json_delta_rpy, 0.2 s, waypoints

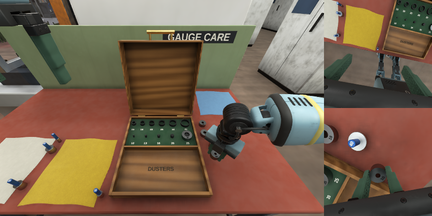R 414 -213 59, 1 0 -100, -71 -71 0, 32. L 365 231 424, 0 0 -100, 0 -100 0, 110. Base. Head 0 41. Camera 175 0 518, 75 0 -66, 0 -100 0

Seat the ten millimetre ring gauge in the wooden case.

{"right": {"position": {"x": 3.0, "y": 32.6, "z": 22.0}, "rotation": {"roll": 0.0, "pitch": 0.1, "yaw": -1.5}, "grip": 0.00}, "left": {"position": {"x": 0.1, "y": 0.3, "z": -0.2}}}
